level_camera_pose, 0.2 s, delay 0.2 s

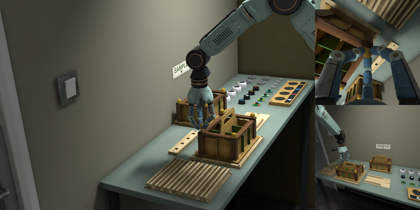R 111 638 1472, 0 100 0, -86 0 50, 12, tips 0 -14 146, 13 6 146, -12 7 146. Base. Camera 772, -3 35 94, 100 8 0
R528659618500600500414500550012t500500500i500500500m500500500 B500500500

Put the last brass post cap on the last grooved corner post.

R528661619500600500413500550000t500509496i487493493m510494494
